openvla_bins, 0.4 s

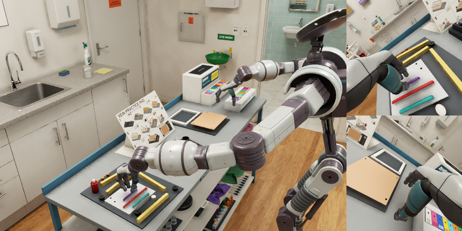R 375 -97 2198, 3 90 44, -85 -21 49, 100, tips 22 -2 153, 30 119 155, 6 119 154. L -209 345 1474, 3 90 44, 81 24 -53, 16, tips 21 -40 153, 34 -76 155, 9 -76 154. Base. Camera 1023, -3 -90 -44

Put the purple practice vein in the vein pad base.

128 128 128 128 128 128 215 128 128 128 128 128 128 128 128 128 128 130 129 128 128 128 34 128 128 128 128 128 128 128 128 128 128 128 128
